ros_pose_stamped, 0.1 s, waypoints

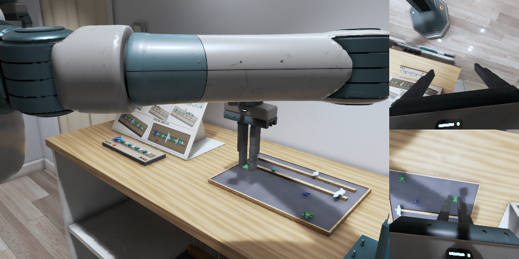R 500 -449 66, 0 -1 -100, 41 91 -1, 20. L 503 285 303, 0 0 -100, 0 100 0, 128. Base. Camera -302 -592 456, 88 32 -34, 34 -94 -1
right_pose: {position: {x: 0.5004, y: -0.4486, z: 0.0657}, orientation: {x: 0.211, y: 0.977, z: -0.003, w: 0.001}}
right_gripper: {position: 0.0199}
left_pose: {position: {x: 0.5031, y: 0.2846, z: 0.3029}, orientation: {x: 0.000, y: -1.000, z: -0.001, w: 0.001}}
left_gripper: {position: 0.1280}
base: {forward: 0.0000, left: 0.0000, turn_left: 0.000}

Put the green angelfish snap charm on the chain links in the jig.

right_pose: {position: {x: 0.5102, y: -0.3599, z: 0.0682}, orientation: {x: 0.357, y: 0.934, z: -0.001, w: -0.001}}
right_gripper: {position: 0.0000}
left_pose: {position: {x: 0.5024, y: 0.2844, z: 0.3030}, orientation: {x: 0.000, y: -1.000, z: 0.000, w: 0.001}}
base: {forward: -0.0002, left: 0.0005, turn_left: 0.000}
